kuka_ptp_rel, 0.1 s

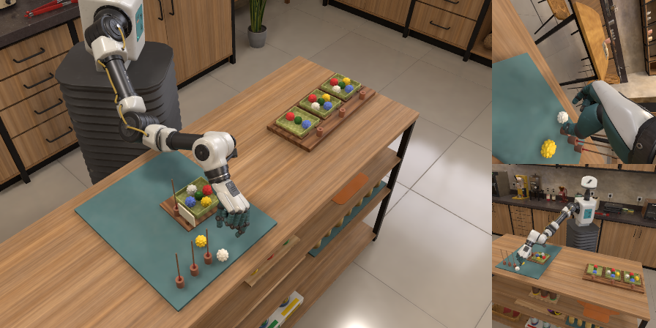R joints 42 49 64 14 -71 -1, 498 -714 87, -20 -37 -91, 89 -46 0, 27, tips 15 17 125, 15 76 125, 6 43 74, -10 40 66, -21 39 60. Torso joints 256. Base. Camera 621 -1469 1095, -7 70 -71, 100 10 0

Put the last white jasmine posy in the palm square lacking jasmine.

PTP_REL {A1 0.75, A2 0.33, A3 -2.64, A4 0.97, A5 1.85, A6 -1.63}
GRIP(27.1)
